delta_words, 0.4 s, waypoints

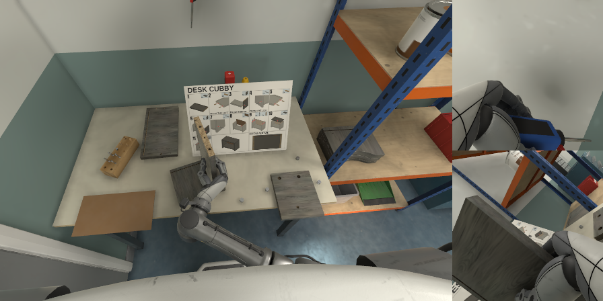R -59 628 381, -29 3 96, 96 -4 29, 11, tips 16 33 134, 25 60 135, 7 61 135, -12 60 132. L -80 189 677, -62 75 22, -13 18 -98, 35, tips 14 -24 133, 24 -75 136, 6 -75 136, -12 -72 131. Base. Head -5 56. Camera 1585, 0 83 56, 100 0 0

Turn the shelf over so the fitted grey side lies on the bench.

R down 5 tipleft 1 close 11t512558460i493468481m498485493r500489495 L right 1 up 1 near 1 tipaway 0 close 15t511441467i497537484m500520493r501509497 B500500500
